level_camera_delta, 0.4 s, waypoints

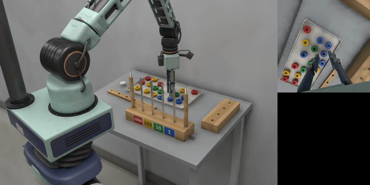R 91 728 1304, -1 100 -1, 10 -1 -100, 37. Base. Camera 781, -3 49 87, 100 7 0

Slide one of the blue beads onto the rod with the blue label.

R499522500 B500499500
